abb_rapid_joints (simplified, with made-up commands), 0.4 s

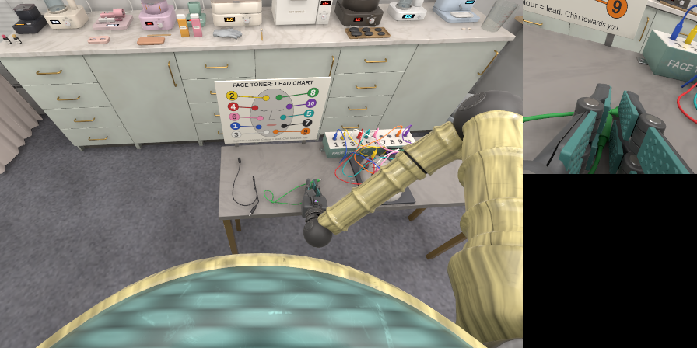R joints 87 31 31 122 -13 94 142, 647 -190 29, 95 -8 -32, -9 -100 0, 11. Torso joints 790. Base. Camera 123 0 810, 60 0 -80, 0 -100 0
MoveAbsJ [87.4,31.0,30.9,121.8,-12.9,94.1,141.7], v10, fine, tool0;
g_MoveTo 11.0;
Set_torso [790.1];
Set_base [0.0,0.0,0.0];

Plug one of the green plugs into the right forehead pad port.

MoveAbsJ [89.7,32.4,31.0,126.2,-12.2,95.2,140.1], v80, fine, tool0;
g_MoveTo 6.0;
